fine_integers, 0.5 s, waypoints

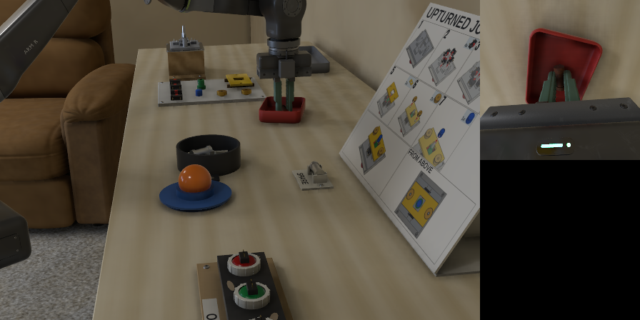R 722 -241 19, 0 0 -100, 82 -58 0, 12. Camera -221 -1161 394, 62 70 -35, 74 -67 -3
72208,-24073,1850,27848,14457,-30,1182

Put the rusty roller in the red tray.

72206,-24098,1729,27909,14384,-47,2382
